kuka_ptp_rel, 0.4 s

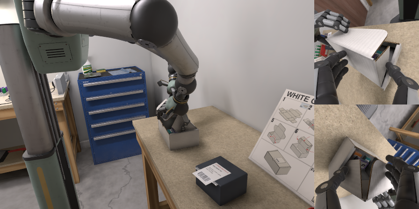R joints 81 45 -113 104 -37 11 11, 451 -86 991, -10 57 -82, -68 56 47, 92, tips 0 -55 145, 23 54 147, 0 54 147, -23 54 147. L joints 75 37 -103 85 -45 29 61, 495 57 995, -24 -65 -72, -25 76 -60, 93, tips 0 56 145, 23 -55 146, 0 -54 146, -23 -54 146. Torso joints 921. Base. Camera 252 -929 1367, 15 93 -33, 98 -19 -7

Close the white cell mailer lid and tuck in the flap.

R: PTP_REL {A1 1.21, A2 -5.14, A3 -1.57, A4 5.76, A5 -4.98, A6 -19.28, A7 7.12}
R: GRIP(97.2)
R: SET_thumb({thumb_x 0.0, thumb_y -3.4, thumb_z -1.5})
R: SET_index({index_x 0.0, index_y 0.8, index_z 0.0})
R: SET_middle({middle_x 0.0, middle_y 1.4, middle_z 0.0})
R: SET_ring({ring_x 0.0, ring_y 2.7, ring_z -0.2})
L: PTP_REL {A1 2.90, A2 -3.33, A3 -3.01, A4 -0.16, A5 -3.15, A6 -2.54, A7 -3.32}
L: GRIP(94.1)
L: SET_thumb({thumb_x 0.0, thumb_y 0.2, thumb_z 0.8})
L: SET_index({index_x 0.0, index_y -0.1, index_z 0.4})
L: SET_middle({middle_x 0.0, middle_y -1.3, middle_z 0.0})
L: SET_ring({ring_x 0.0, ring_y -0.6, ring_z 0.3})
